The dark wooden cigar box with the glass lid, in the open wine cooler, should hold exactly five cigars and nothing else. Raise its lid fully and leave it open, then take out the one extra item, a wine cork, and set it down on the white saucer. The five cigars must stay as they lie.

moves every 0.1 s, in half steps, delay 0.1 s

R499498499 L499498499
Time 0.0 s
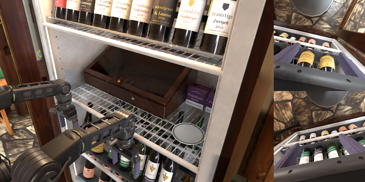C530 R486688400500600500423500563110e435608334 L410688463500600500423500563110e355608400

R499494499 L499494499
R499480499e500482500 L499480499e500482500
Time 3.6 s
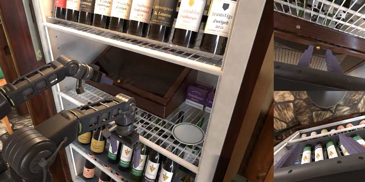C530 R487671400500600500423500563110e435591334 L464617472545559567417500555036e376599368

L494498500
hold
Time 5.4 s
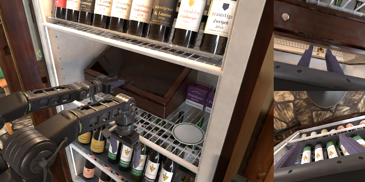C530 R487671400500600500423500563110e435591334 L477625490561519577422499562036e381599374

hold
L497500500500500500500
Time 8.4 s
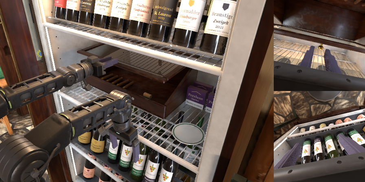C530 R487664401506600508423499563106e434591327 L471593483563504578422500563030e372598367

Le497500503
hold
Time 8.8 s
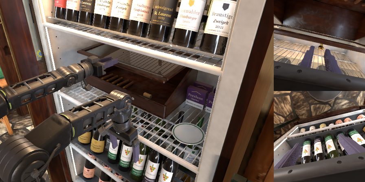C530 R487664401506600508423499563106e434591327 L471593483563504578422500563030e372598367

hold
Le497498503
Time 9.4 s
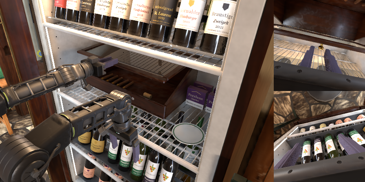C530 R487664401506600508423499563106e434591327 L472593483563504578422500563030e371597368

Le491496508
Le488494511
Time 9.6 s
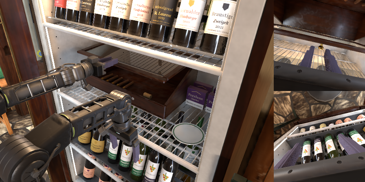C530 R487664401506600508423499563106e434591327 L471593483563504578422500563030e370597369

Le484490515
Le475486526
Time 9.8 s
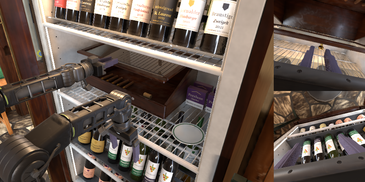C530 R487664401506600508423499563106e434591327 L471593483563504578422500563030e369596370

Le463484540
R497494500501500499495 L496498498501500499500e456484550
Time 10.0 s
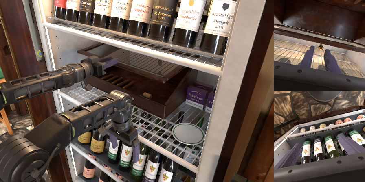C530 R487664400506600508423499563106e434591327 L472593483563504578422500563030e366594373

R500462503510500490500 L488504487e462490524
R503426506520500481490e418498492 L478512474503500497500e472498491
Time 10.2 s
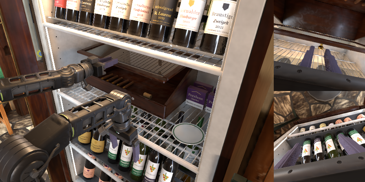C530 R487663401507599509423499563106e433591327 L471593483563503578422500563030e362593378

R503406506528500477500e389504505 L478530477506498497500e475498496
R504404507528500477484e395512514 L486550491507498496500e475494529
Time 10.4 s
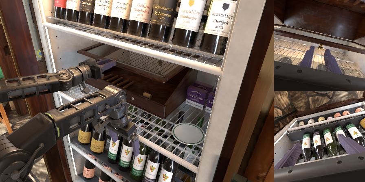C530 R488654401515597518423500563106e425591325 L469595479562501578422500562030e358592377

R514410520528498477500e417516517 L504556507507500493500e487492551
R523418530528498477482e446514512 L515546516507502493500e508496550
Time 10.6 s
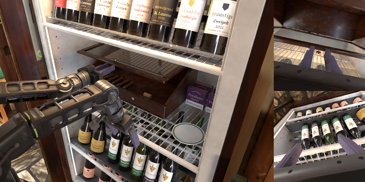C530 R488643403523593529422500563097e413592327 L468601479562498579421500562030e355592380

R535428544528500477500e470508520 L522526523509502492500e526500539
R545438557526500478494e491502522 L526502528510500493500
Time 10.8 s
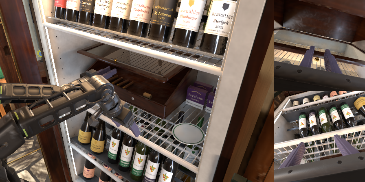C530 R491634407531587539422500562084e407594328 L470606481562494578422500562030e356591385

R554454570525500480500 L520480528509500495500
R558470574522500482497 L514460517507502493500
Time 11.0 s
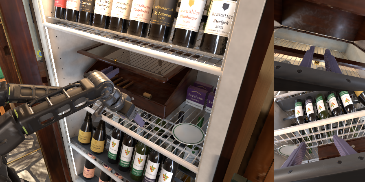C530 R497628414538580547422500563078e406594331 L473605485562490578422500562030e361591388

R552480567517500486500 L505442509509502492500
R541484552514500489500 L501424504512500492500e506502500
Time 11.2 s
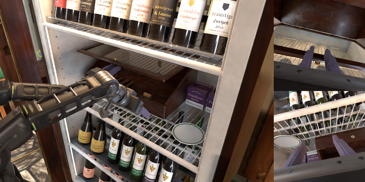C530 R504625422542574552422500563075e409593334 L474601487562486577422500563030e362592389

R523490530510500493500 L503418503513500491500e511502498
L504416502516500488500e514502503
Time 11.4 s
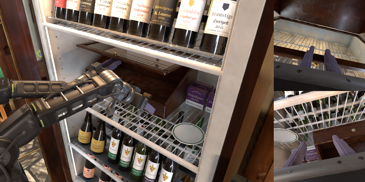C530 R508624428544570555422500563075e413593336 L475593487562481577422500563030e363592390

L505426506514500489500
L505436509510500490500
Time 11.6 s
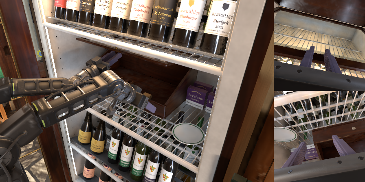C530 R508624428545570556422500563075e414592336 L476585488561475575422500563030e364592390

L504452507507500493500
L503464506
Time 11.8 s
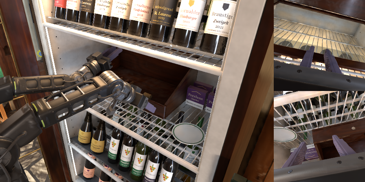C530 R508624428545569556422500563075e414592336 L477578489560471575422500563030e366592391

L503474503e504502510
L501482501501500499500e501500513
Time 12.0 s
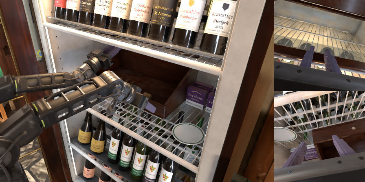C530 R508624428545569556422500563075e414592336 L477575490560470574422500563030e366592391

L499488501e500500508
L499492499
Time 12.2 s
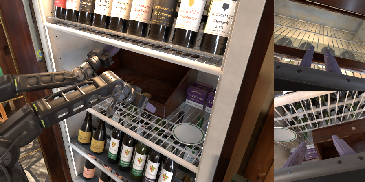C530 R508624428545570556422500563075e414592336 L477575490560470574422500563030e366592392

hold
hold
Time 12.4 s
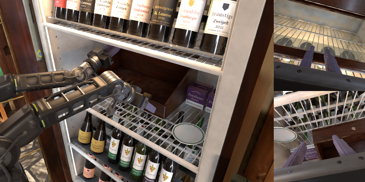C530 R508624428545570556422500563075e414593336 L477575490560470574422500563030e366592393

hold
hold
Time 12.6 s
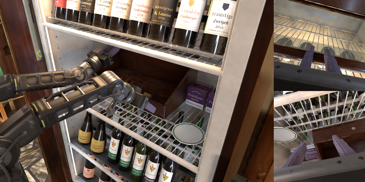C530 R508624428545570556422500563075e414592336 L477575490560470574422500563030e366592393

R497498497
hold
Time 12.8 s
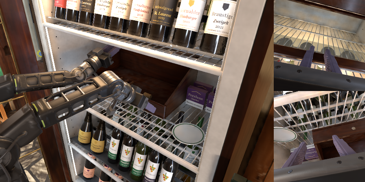C530 R508624428545570556422500563075e414592336 L477575490560470574422500563030e366592393

hold
R497498497
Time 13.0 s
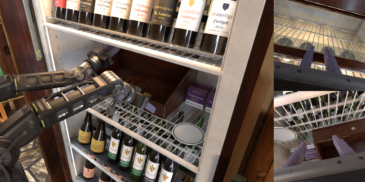C530 R508624428545570556422500563075e414592336 L477575490560470574422500563030e366592393

hold
R497498503 L497494500501498499503
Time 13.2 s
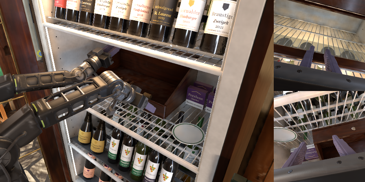C530 R508624428545570556422500563075e414592336 L477575490560470574422500563030e366592393

R496500528500502500500 L483512499499494501500
R497502561 L463536499494490503511
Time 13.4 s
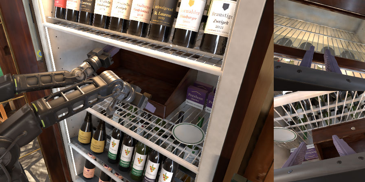C530 R508624429545570556422500563075e414593336 L477574490559470575421500562030e366592393

R496502586499504499500 L443558498491486505500e467494485
R495502600499504499497 L428564496490480507523e457494483
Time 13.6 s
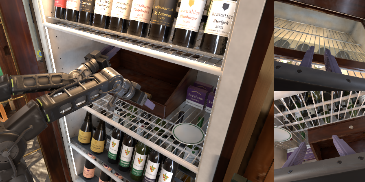C530 R508624437545570555423500564075e415593341 L472580490556473578419500558032e363592392

R494502605500504500500 L414562493489478505500e444496493
R494502605501504501500 L408556493489478505514e436498502
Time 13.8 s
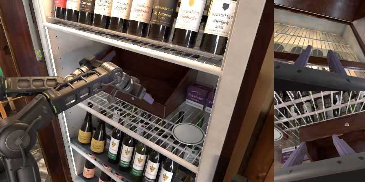C530 R507625449546571553424501565075e417595351 L464586489551477583415500552050e358591390

R495502606 L420546493491482505500e446500504
R497504605500502500500 L438534495494486503500e465502495
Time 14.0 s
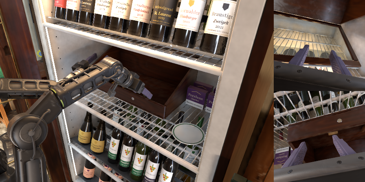C530 R507626460547571552425500567072e420599361 L454592489545481587411500546060e351591391

R497504593500502500500 L465520497e485502492
R496502578501502499500 L486508497499496501500e496500496
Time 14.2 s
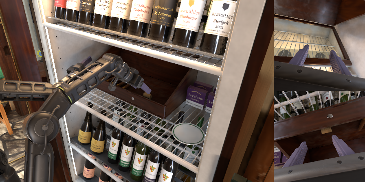C530 R506627472547572551426501567072e424604372 L449595488542483589410500543060e346591391

R499498545
R497498514503500500500
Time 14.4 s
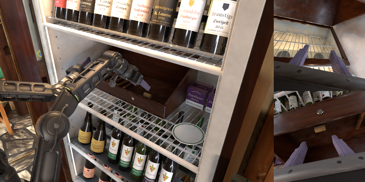C530 R506627479548572550427501568072e429610379 L448596489541483590409500542060e345591391

hold
hold
